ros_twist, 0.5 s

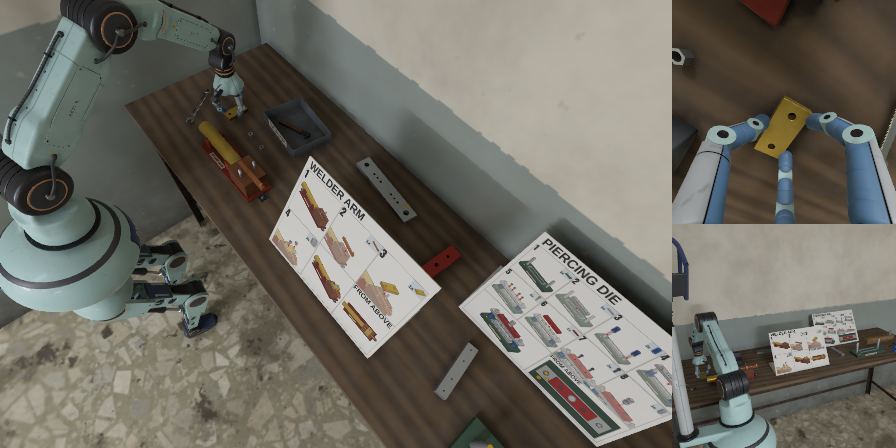R 525 201 18, 0 -1 -100, -11 99 -1, 49, tips 0 -27 150, 30 19 147, -30 19 147. Base. Camera 212 -737 930, 32 36 -88, 81 -59 6

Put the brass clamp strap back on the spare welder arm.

twist: {linear: {x: 0.000, y: -0.001, z: 0.034}, angular: {x: 0.00, y: 0.00, z: 0.00}}
gripper: {position: 0.034}
thumb: {thumb_x: 0.000, thumb_y: 0.000, thumb_z: 0.000}
index: {index_x: -0.001, index_y: -0.002, index_z: -0.001}
middle: {middle_x: 0.000, middle_y: 0.000, middle_z: 0.000}
cmd_vel: {linear: {x: 0.000, y: 0.000}, angular: {z: 0.000}}
